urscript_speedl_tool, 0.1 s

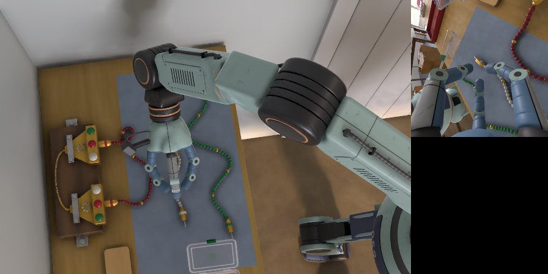R -52 1244 282, 11 64 -76, -10 77 63, 26, tips 0 -21 147, 18 10 146, -19 11 147. Base. Camera 1299, 1 96 30, 100 -1 0

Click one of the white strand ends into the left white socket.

speedl(in_tool([-0.002, 0.000, 0.005, 0.00, -0.03, -0.02]), a=5)
rq_move(208)
set_thumb([0.000, 0.000, 0.000])
set_index([0.000, 0.000, 0.000])
set_middle([0.000, 0.000, 0.000])
set_base([0.000, 0.000, 0.00])
